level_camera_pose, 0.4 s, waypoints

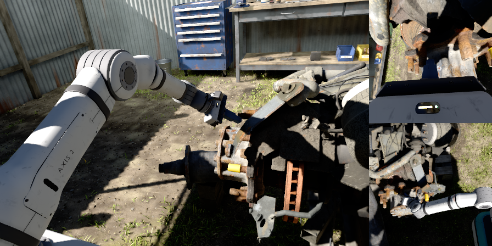R 140 445 835, 79 60 12, -30 55 -78, 0. Camera 1187, -5 46 88, 99 11 0
R535611459579560512470555422000

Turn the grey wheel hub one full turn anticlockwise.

R525617451581555519473564428000
